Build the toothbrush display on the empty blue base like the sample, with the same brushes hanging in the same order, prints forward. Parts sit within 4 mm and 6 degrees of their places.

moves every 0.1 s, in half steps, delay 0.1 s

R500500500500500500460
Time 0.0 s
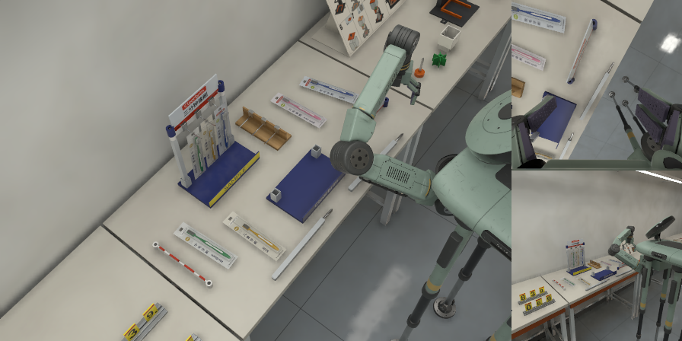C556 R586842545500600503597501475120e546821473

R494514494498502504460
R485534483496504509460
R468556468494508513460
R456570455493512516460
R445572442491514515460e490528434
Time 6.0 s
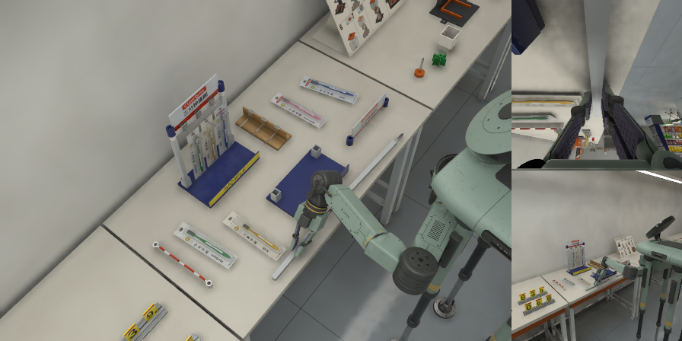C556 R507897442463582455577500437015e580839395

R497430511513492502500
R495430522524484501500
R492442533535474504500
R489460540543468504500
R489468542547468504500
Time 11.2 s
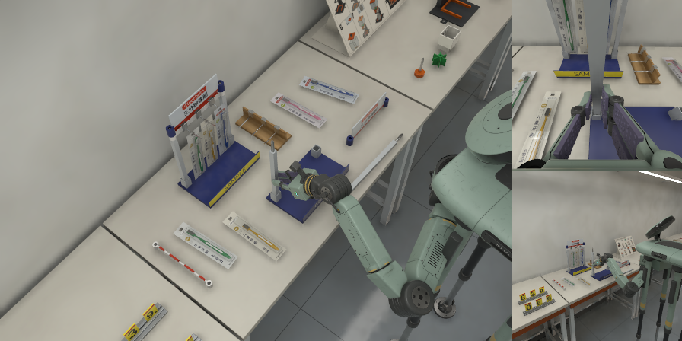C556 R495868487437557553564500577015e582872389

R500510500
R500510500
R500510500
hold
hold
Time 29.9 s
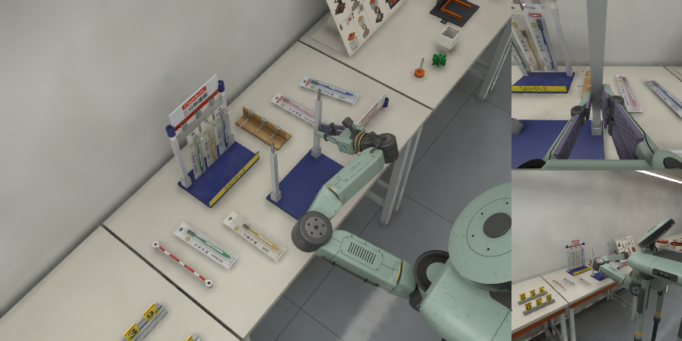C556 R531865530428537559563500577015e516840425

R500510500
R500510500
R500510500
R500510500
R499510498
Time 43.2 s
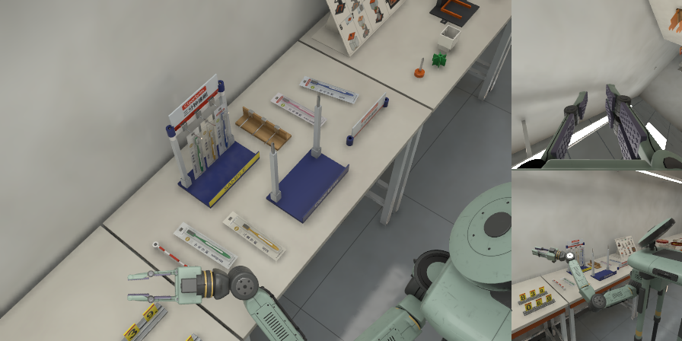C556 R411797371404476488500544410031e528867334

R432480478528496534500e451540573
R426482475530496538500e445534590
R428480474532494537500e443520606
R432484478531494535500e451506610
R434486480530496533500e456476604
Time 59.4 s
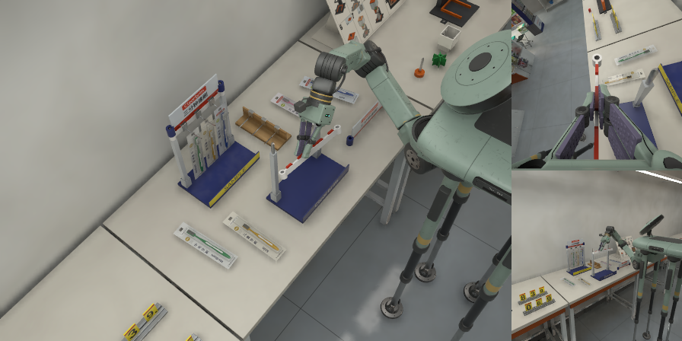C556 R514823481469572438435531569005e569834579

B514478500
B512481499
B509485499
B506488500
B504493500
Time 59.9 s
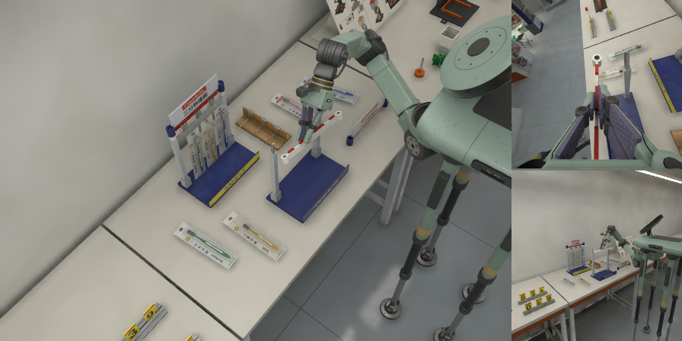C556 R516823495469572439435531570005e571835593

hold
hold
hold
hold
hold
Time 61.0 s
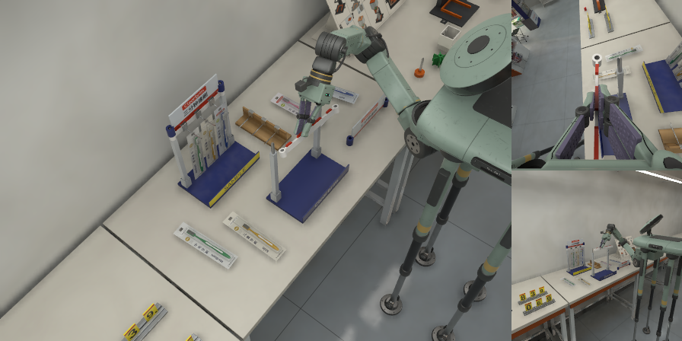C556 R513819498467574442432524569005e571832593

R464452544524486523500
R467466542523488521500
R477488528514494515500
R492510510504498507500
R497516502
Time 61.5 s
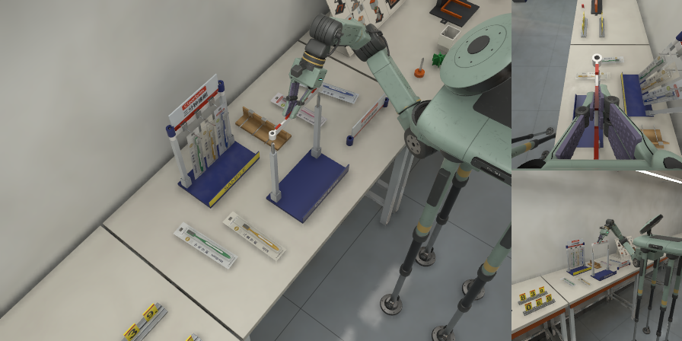C556 R506810507459577451423500564005e570825589

R500512500
hold
R500502500
hold
hold
hold
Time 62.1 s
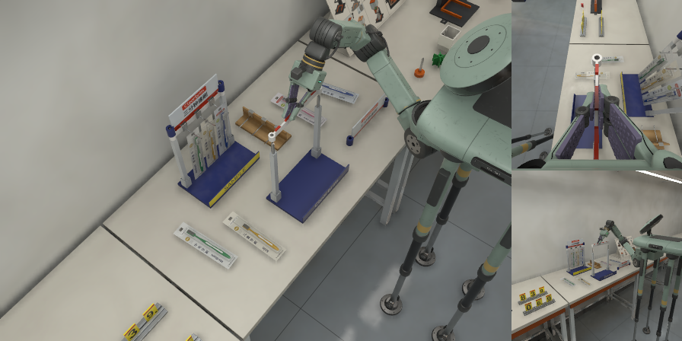C556 R505812507459577450423500564005e570827590

hold
hold
R501500502
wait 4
R500504500
R502510499
R500512500
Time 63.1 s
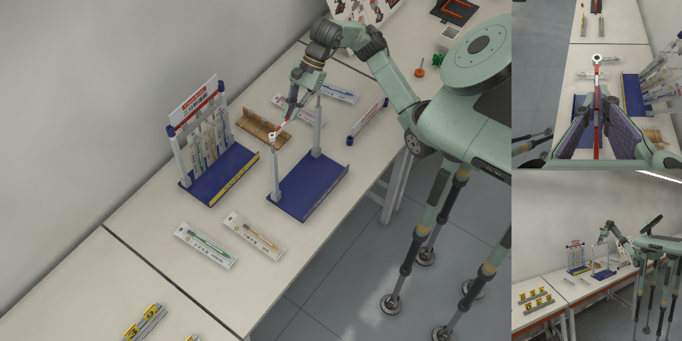C556 R505813507459577450423500564005e571827590

R500512500
R499512498502500499500
R499512498
R500510500
R501510502
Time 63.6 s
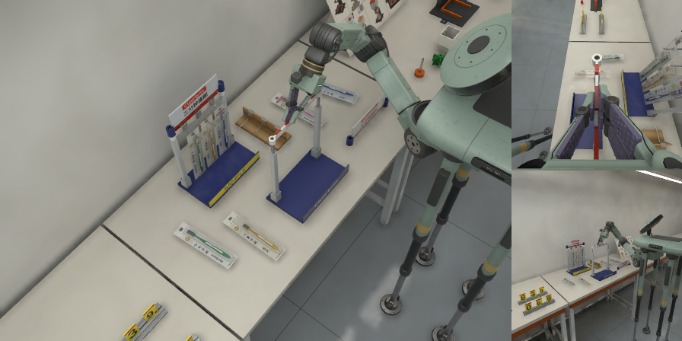C556 R505816507460577451423500564005e571829591

R500512500
R500512500
R500510500
R500510500
R500512500
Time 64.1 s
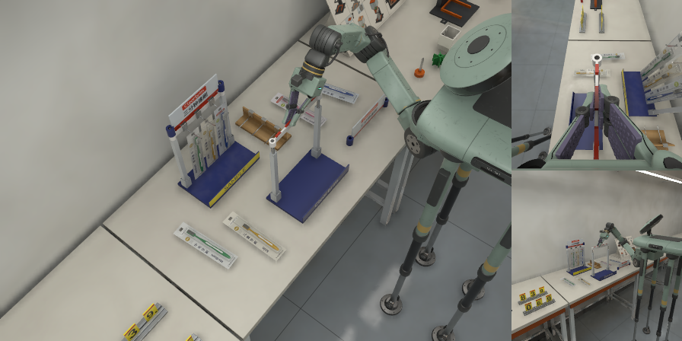C556 R505819507459577451423500564005e571831592

R500512500
R500512500
R500512500
R502512499
R502510499
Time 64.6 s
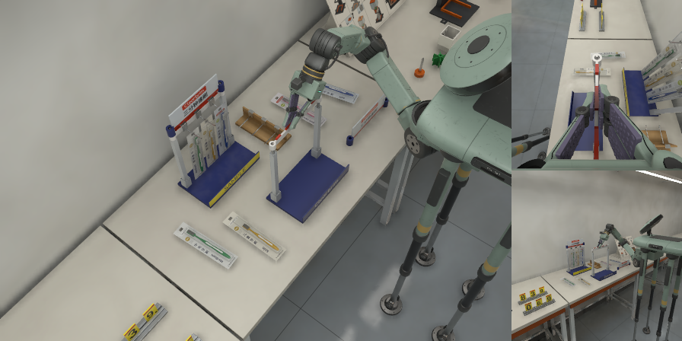C556 R505823507459577451423500564005e571833593

R502510499
R500512500
R500512500
R502510499
R503510501
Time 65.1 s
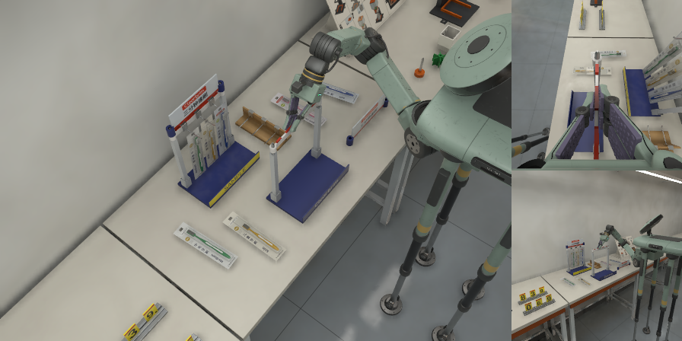C556 R506825507459577451423500564005e572834594

R503510501
R500512500
R499510498
R500508500
R500508500
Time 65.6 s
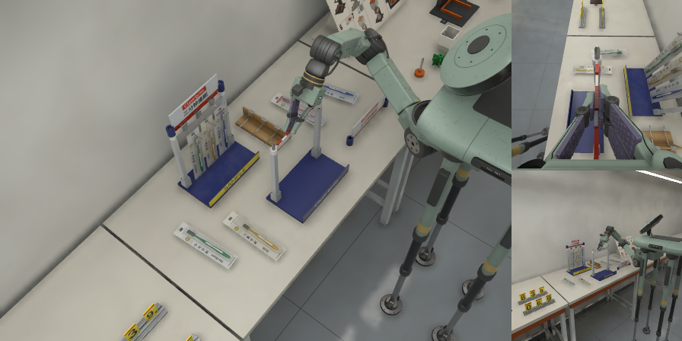C556 R506828506460577451423500564005e572836595

R500508500
R500508500
Re492508498
R500500500500500500500e500500500
hold
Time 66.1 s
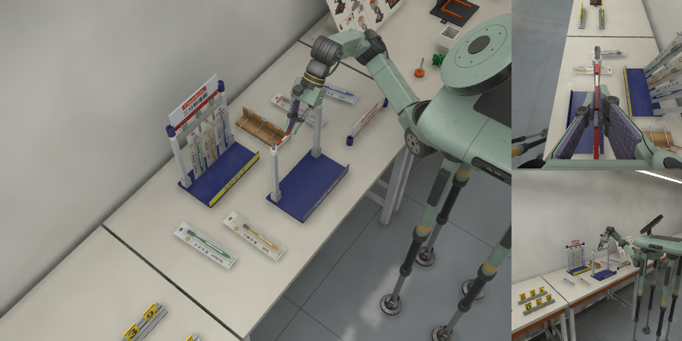C556 R506829507459577451423499564005e572837596

hold
hold
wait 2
R499500498501500497514
hold
hold
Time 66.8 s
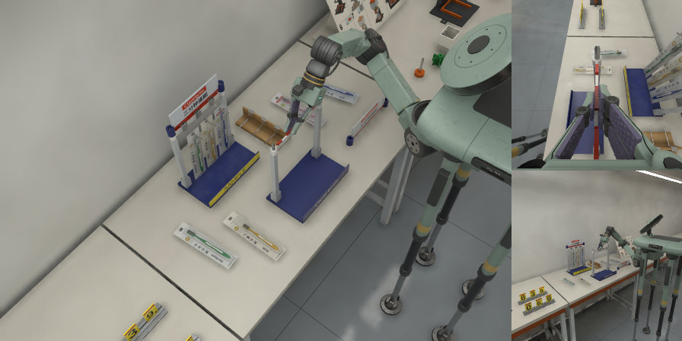C556 R506829507459577451423500564006e572837596

hold
hold
hold
hold
hold
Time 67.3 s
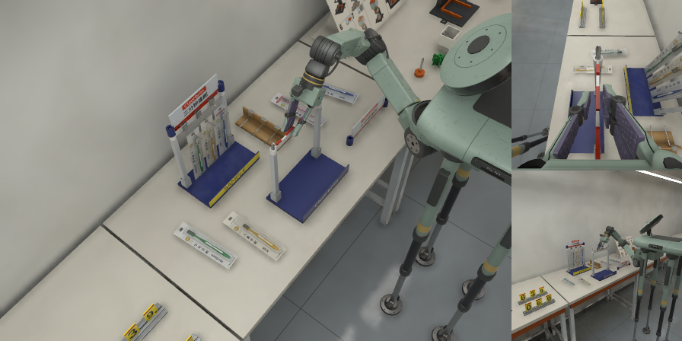C556 R506829506460577451423500564020e572836595

R505478504
R505456511499502503500
R491456531501512502500
R474476553503522501500
R458512568504534500500
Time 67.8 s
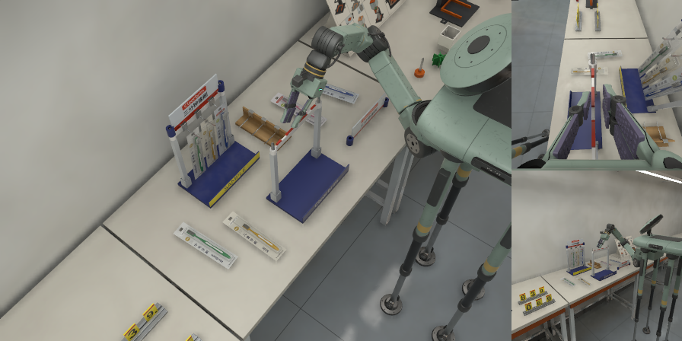C556 R505822511456577454427499568020e574833595

R448542576506540499508
R447556575506544499500
R448558576505546497500
R452560579504548495500
R457560578503550493500e518496506
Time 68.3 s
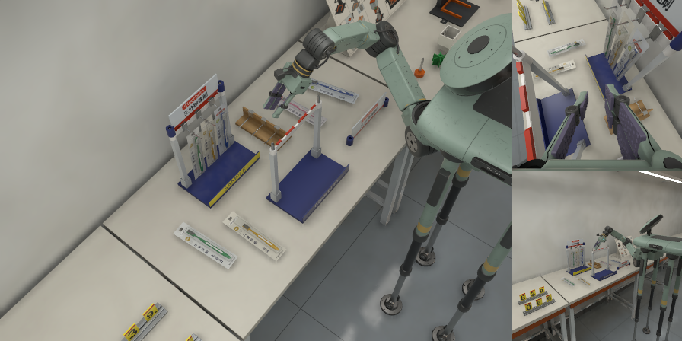C556 R492833531445580476457497590028e582831598

R462562575502552492500e508498502
R467564577501554490500e489514502
R479560569497554488500e487514501
R487558562496556486500e491500496
R494556555496554486500
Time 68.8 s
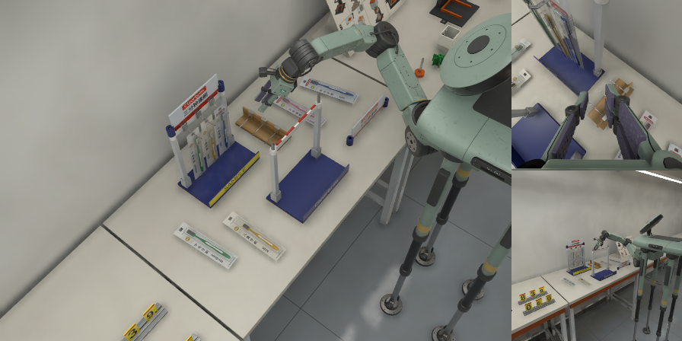C556 R483850551448585502504500600028e583833599

R499556548496554486500
R503558543497554483500
R506558536497554483500
R509560525498548485500
R508564521499542487500
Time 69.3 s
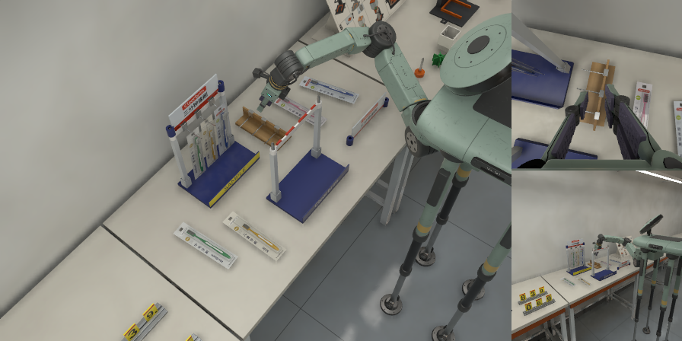C556 R484865562467592520551499586028e580830596

R503556512499526491500
R500546507500512496500
R499524503
hold
R499500498
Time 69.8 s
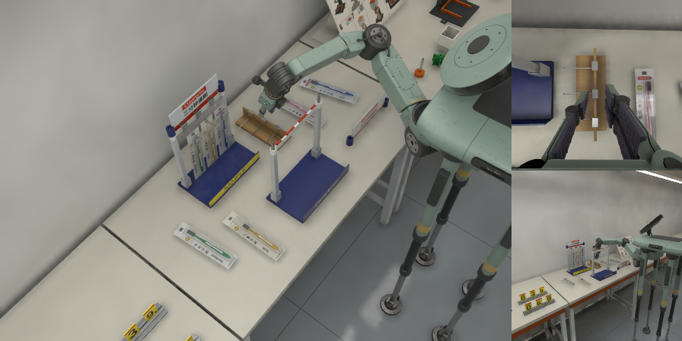C556 R484876565476594525565496576028e576832596

hold
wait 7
R498516501
R498532501
R497544502
R497544502498500501500
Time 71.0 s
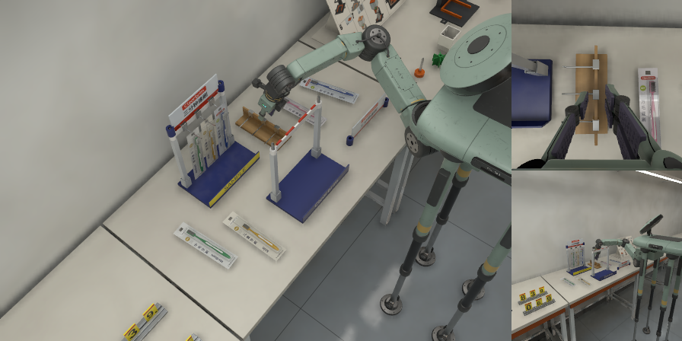C556 R484880565476594525564497577028e576833596

R498538501
R498532501
R498518501
hold
hold
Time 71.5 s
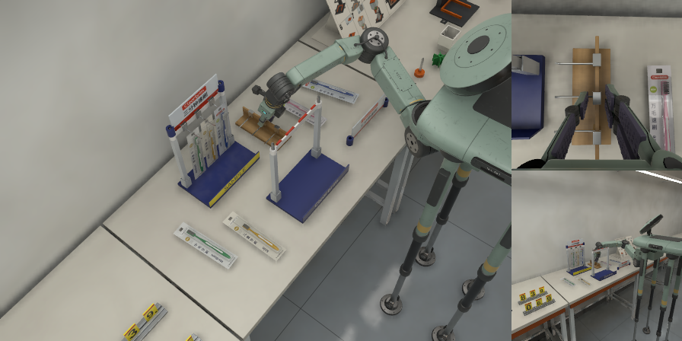C556 R483889565475594524564497577028e575837598

R500498500499500498472
hold
R500500500500500500500
hold
hold
hold
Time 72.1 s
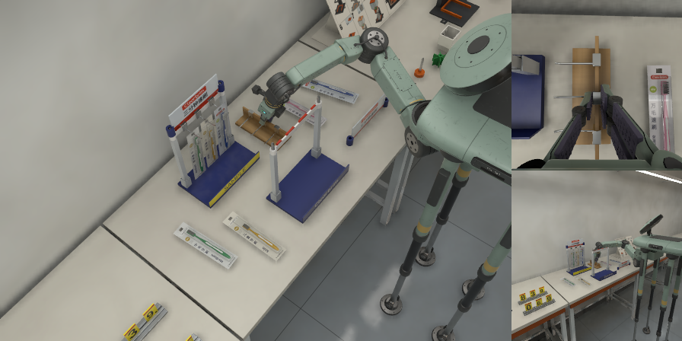C556 R483889565476594524564497577013e575837598

hold
hold
hold
hold
R500476500
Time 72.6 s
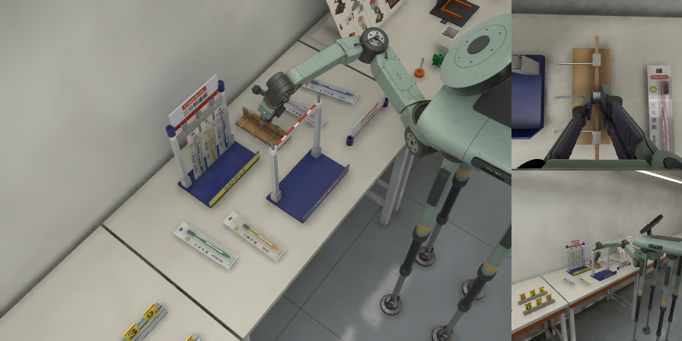C556 R483889565476594524564497577012e575837598

R500450500
R504426500500496500500e504474491
R508418498503490501500e510472494
R520412497506476506500e530472503
R534408493508462509500
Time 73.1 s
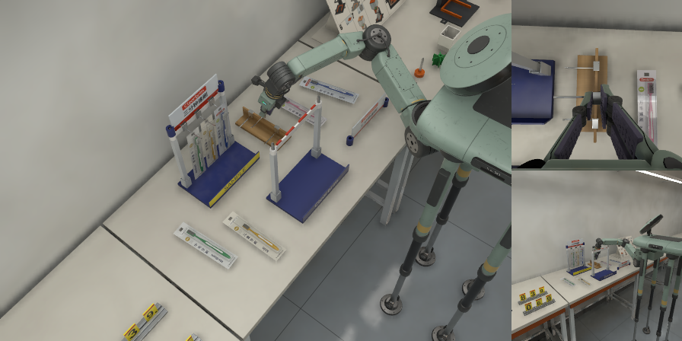C556 R484875565474594523562497579012e577832596

R541410491508452509500
R542410488508448509500
R542412484507444507500
R541412482504444507500
R536412475503446505500
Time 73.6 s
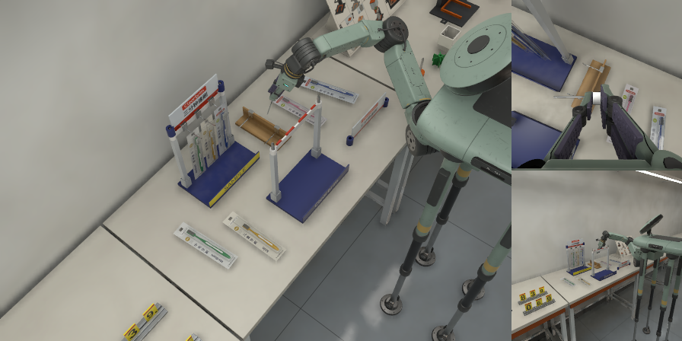C556 R493853563459590517528495596012e591828600

R531414467502446503500
R527416453499444498500e479498492
R525420442496444493500e459492483
R526432432498446489500
R534442422500446488500
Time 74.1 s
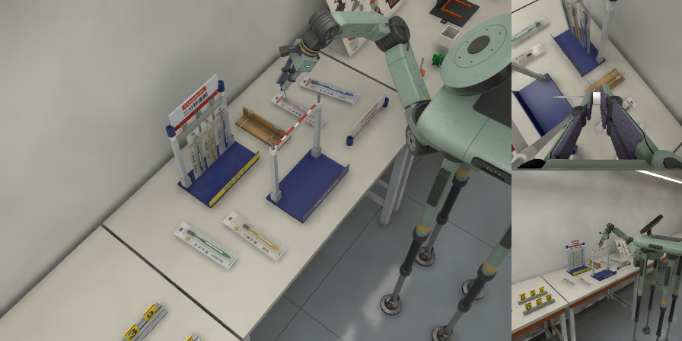C556 R503828552455589492473494596012e590827599

R545458416500448488500
R553468415502448487500
R557482418503450489500
R554494427503458489500
R536512452502472492500
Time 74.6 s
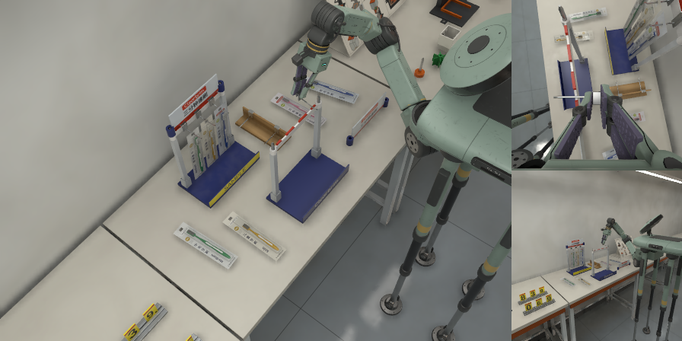C556 R515817531472593476432498573012e579822592

R515524482
R502524496499498498500
R500514500
hold
R500502500
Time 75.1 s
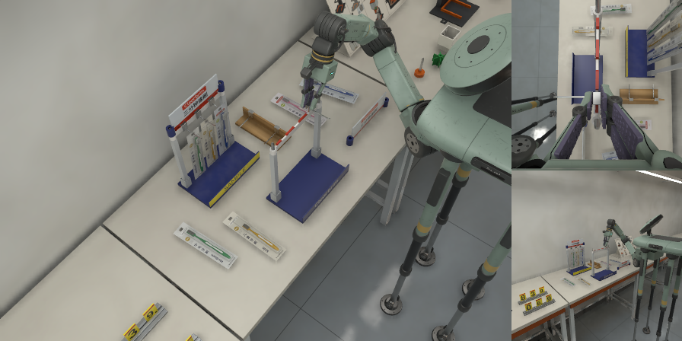C556 R520821524478594473423500564012e577824592

hold
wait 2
R500502500
R498506501
R498510501501500502500
R500512500
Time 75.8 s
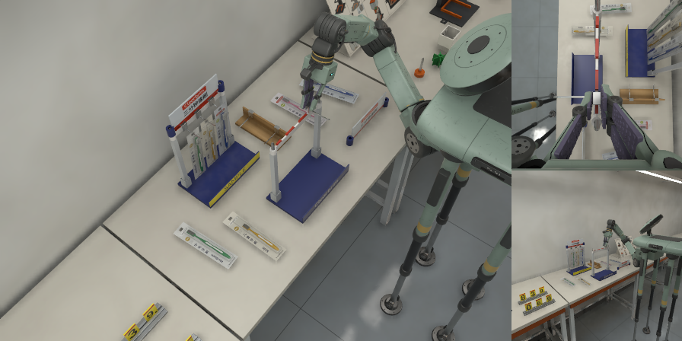C556 R520822524478594474423500564012e577824592

R500512500
R500512500
R500512500
R500512500
R500512500
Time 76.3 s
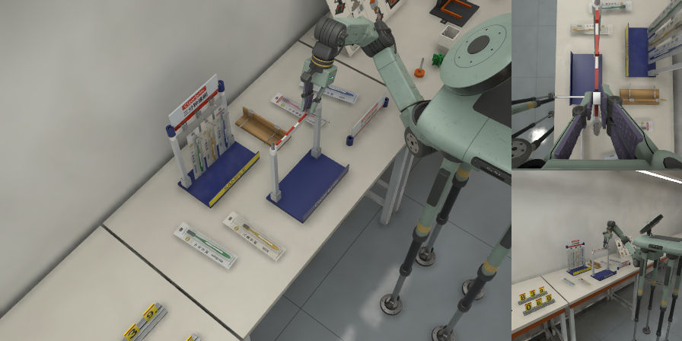C556 R520825524478594474423499564012e577826593

R500510500
R500510500
R500512500
R500512500e496514505
R500512500
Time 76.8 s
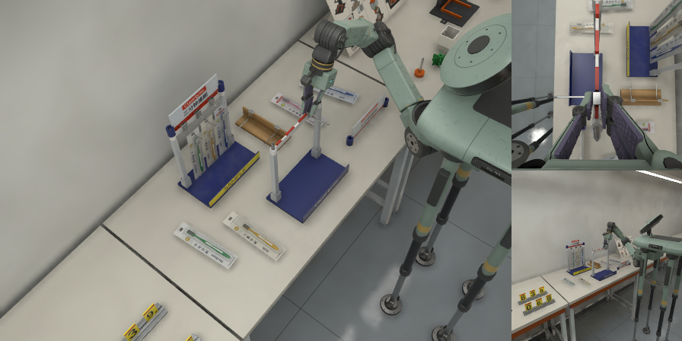C556 R520828524478594474423499564012e578828594

R500512500
hold
R500500500
hold
hold
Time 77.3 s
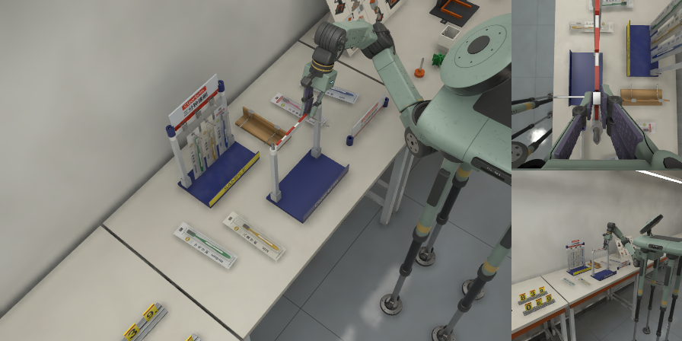C556 R520829524478594474423499564012e577829595

hold
hold
hold
R500500500500500500514
hold
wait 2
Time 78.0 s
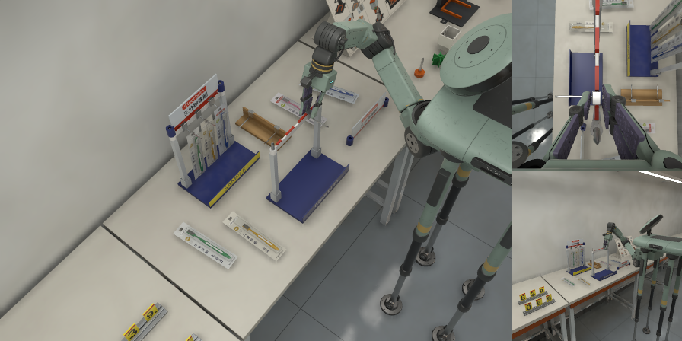C556 R520829524478594474423499564023e577829595

hold
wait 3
R502474503
R501452509500502500500
R488452526499514503500
R471472544499530506500
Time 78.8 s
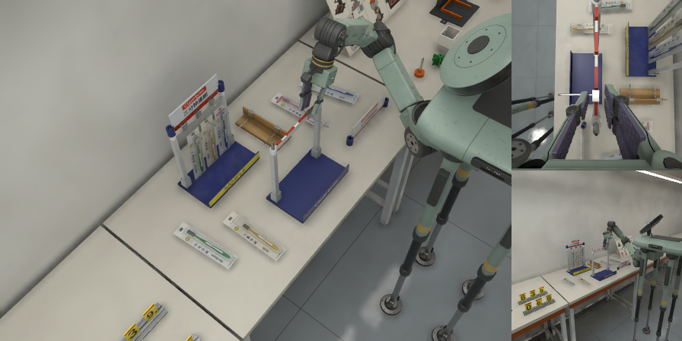C556 R520824525477594474423499564026e577826593

R453506562500544507500
R443536568501554509500
R440554570500558512500
R440558567501558513500
R440564563500558512500e522516517
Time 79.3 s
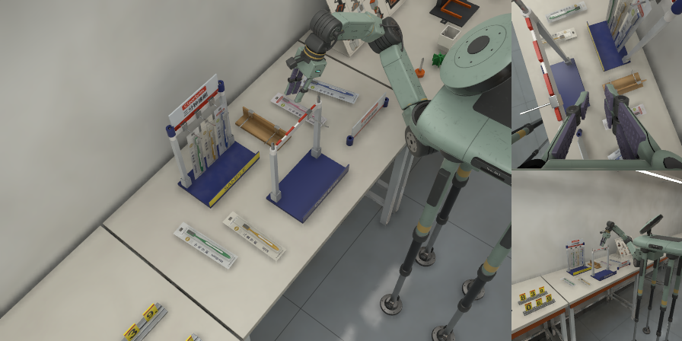C556 R510826538465592484449496586026e585825596

R441566557500556512500
R441572557500558512500
R446572554502556511500e493520507
R445576552502556511500e474534507
R445580548500556512500e471528502
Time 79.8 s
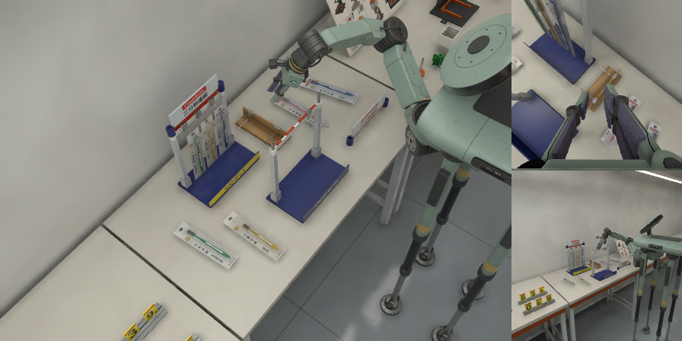C556 R494843555453588506500493600026e588829599

R446580545500558512500e472514496
R447580544500556512500e466510490
R451582542502552511500e463514490
R456582539501544509500
R469566526501528506500
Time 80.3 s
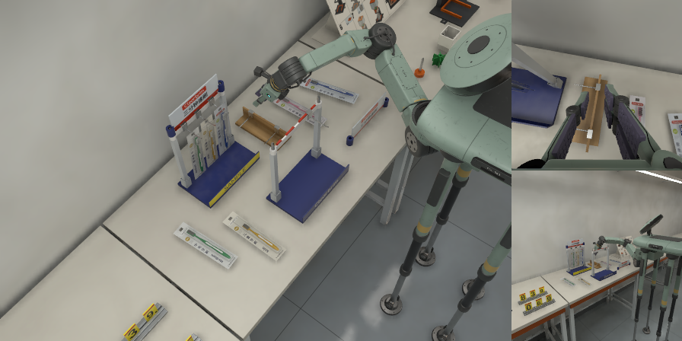C556 R480864568455584531550495587026e579834598

R482548513
R493526504
R500510500500500500500
hold
R499500498
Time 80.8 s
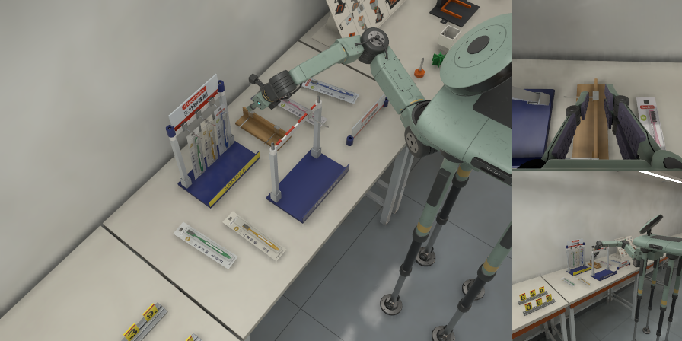C556 R474877573458582539564497577026e575838598

hold
hold
hold
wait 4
R499514503
R496530505
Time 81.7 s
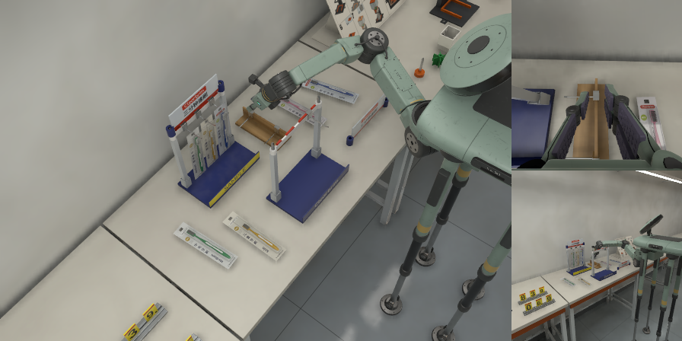C556 R474877573458582539564497577026e575838598

R493542507
R491540505
R493536504498500501500
R495528503
R498516504
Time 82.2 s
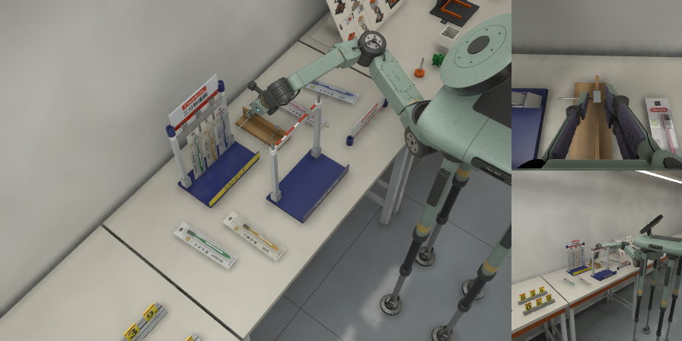C556 R473887574458582538564497577026e574842599

hold
R500500500
R500500500500500500474
R500500500
hold
hold
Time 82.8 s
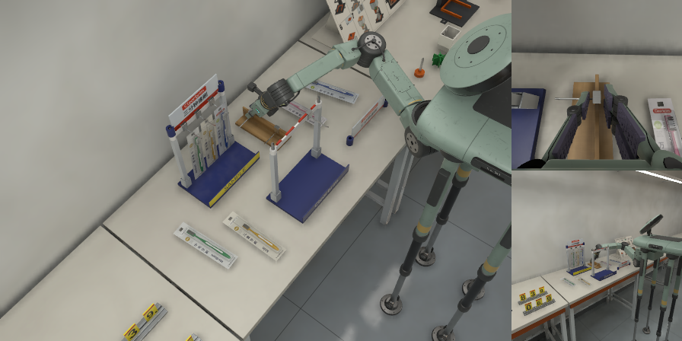C556 R472889574458582538564497577024e574843599

hold
hold
hold
hold
hold
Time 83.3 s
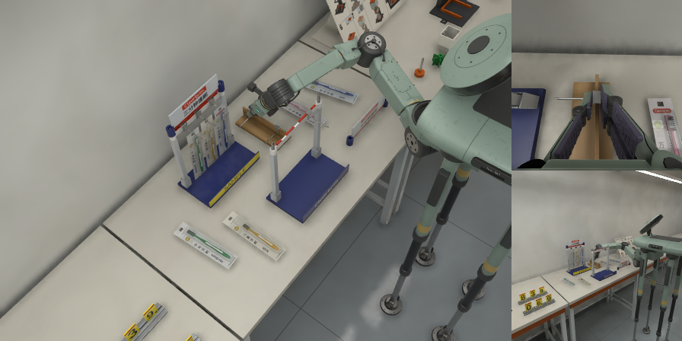C556 R472889574458582538564497577012e574843599

hold
R500474500
R500448500
R504424495500496500500
R508416486501490502500
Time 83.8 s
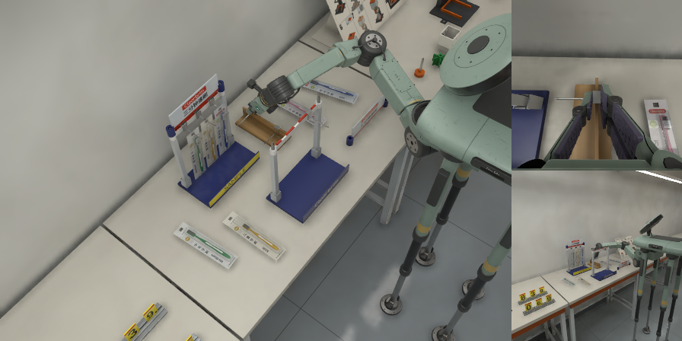C556 R472883574458582538564497577012e575841599

R518412468500474504500
R527414448499458506500
R532416438499448506500
R533418435499444506500
R533420435499444506500e521508511
